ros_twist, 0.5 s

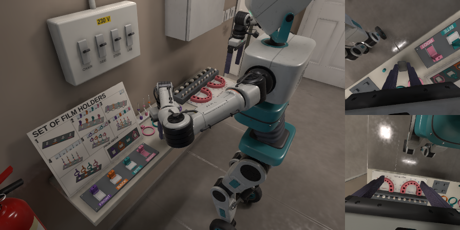R 290 -200 222, 0 0 -100, 0 100 0, 128. L 363 327 51, 0 0 -100, 45 89 0, 30. Base. Camera -111 930 795, 45 -63 -63, -81 -59 2

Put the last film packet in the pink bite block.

right_twist: {linear: {x: 0.000, y: 0.000, z: 0.000}, angular: {x: 0.00, y: 0.00, z: 0.00}}
right_gripper: {position: 0.128}
left_twist: {linear: {x: 0.014, y: 0.178, z: -0.018}, angular: {x: -0.01, y: 0.00, z: 0.68}}
left_gripper: {position: 0.028}
cmd_vel: {linear: {x: 0.000, y: 0.000}, angular: {z: 0.000}}
